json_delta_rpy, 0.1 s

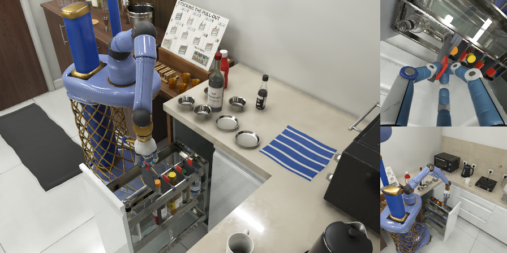R 404 -361 453, -1 1 -100, 34 94 1, 2, tips 0 -12 146, 5 4 146, -6 5 145. Base. Camera 980 -1163 1480, -33 69 -65, 90 43 1

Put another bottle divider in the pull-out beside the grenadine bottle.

{"arm": {"position": {"x": 0.0, "y": 0.0, "z": -4.9}, "rotation": {"roll": 0.1, "pitch": -0.1, "yaw": -0.2}, "grip": 0.00}}
